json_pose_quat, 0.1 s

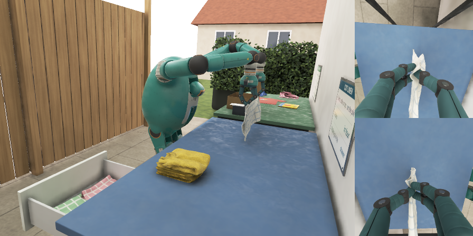R 507 -200 1052, 1 0 -100, -100 1 -1, 0, tips 0 -6 143, 12 2 144, -12 3 145. L 513 138 1051, 2 2 -100, 100 -2 2, 0, tips 0 7 145, 12 -3 147, -12 -2 145. Base. Camera 695 -1500 1290, -40 88 -26, 91 42 4
{"right": {"position": [0.507, -0.200, 1.052], "rotation": [0.003, -0.703, 0.711, -0.003], "gripper": 0.000, "thumb": [0.000, -0.006, 0.143], "index": [0.012, 0.002, 0.144], "middle": [-0.012, 0.003, 0.145]}, "left": {"position": [0.513, 0.138, 1.051], "rotation": [0.000, 0.713, 0.701, 0.012], "gripper": 0.000, "thumb": [0.000, 0.007, 0.145], "index": [0.012, -0.003, 0.147], "middle": [-0.012, -0.002, 0.145]}, "base": [0.000, 0.000, 0.000]}

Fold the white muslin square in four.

{"right": {"position": [0.532, -0.200, 1.048], "rotation": [0.002, -0.703, 0.711, -0.003], "thumb": [0.000, 0.011, 0.133], "index": [0.012, -0.011, 0.137], "middle": [-0.012, -0.012, 0.137]}, "left": {"position": [0.538, 0.138, 1.047], "rotation": [0.000, 0.712, 0.702, 0.012], "thumb": [0.000, -0.015, 0.132], "index": [0.012, 0.017, 0.136], "middle": [-0.012, 0.013, 0.137]}}
